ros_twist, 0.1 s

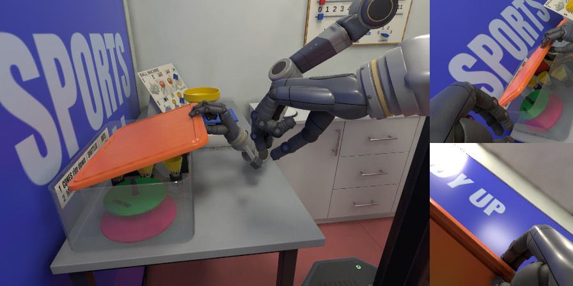R 630 -57 227, 98 11 15, -16 9 98, 0, tips 15 40 120, 17 57 123, 4 53 123, -10 42 56, -22 42 51. L 518 267 283, 40 -24 -88, -61 65 -45, 6, tips 15 -36 125, 24 -57 125, 6 -58 125, -10 -41 66, -22 -39 60. Base. Camera 624 585 435, -7 -91 -40, -100 9 -3

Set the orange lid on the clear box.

right_twist: {linear: {x: -0.016, y: 0.003, z: -0.078}, angular: {x: 0.06, y: 0.44, z: 0.04}}
right_gripper: {position: 0.000}
right_thumb: {thumb_x: 0.000, thumb_y: 0.000, thumb_z: 0.000}
right_index: {index_x: 0.000, index_y: 0.000, index_z: 0.000}
right_middle: {middle_x: 0.003, middle_y: -0.014, middle_z: -0.009}
right_ring: {ring_x: 0.000, ring_y: 0.000, ring_z: 0.000}
right_little: {little_x: 0.000, little_y: 0.000, little_z: 0.000}
left_twist: {linear: {x: 0.000, y: 0.000, z: 0.000}, angular: {x: 0.00, y: 0.00, z: 0.00}}
left_gripper: {position: 0.006}
left_thumb: {thumb_x: 0.000, thumb_y: 0.000, thumb_z: 0.000}
left_index: {index_x: 0.000, index_y: 0.000, index_z: 0.000}
left_middle: {middle_x: 0.000, middle_y: 0.000, middle_z: 0.000}
left_ring: {ring_x: 0.000, ring_y: 0.000, ring_z: 0.000}
left_little: {little_x: 0.000, little_y: 0.000, little_z: 0.000}
cmd_vel: {linear: {x: 0.000, y: 0.000}, angular: {z: 0.00}}
